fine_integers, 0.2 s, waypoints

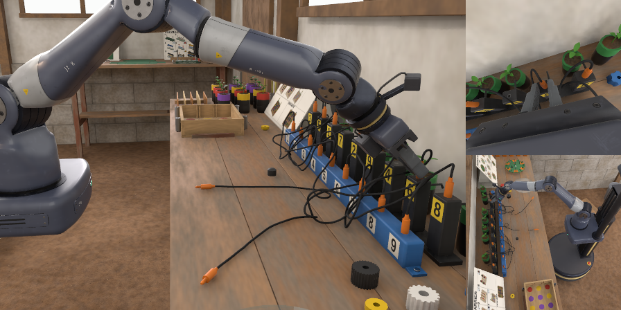R 798 -243 125, 70 1 -71, 1 -100 0, 19. Base. Camera 391 -924 373, 12 95 -30, 99 -12 0
79786,-24263,12520,-29060,-140,-11876,1937,0,0,0

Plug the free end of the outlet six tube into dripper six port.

79772,-24324,12510,-29042,-133,-11881,2221,3,-9,0
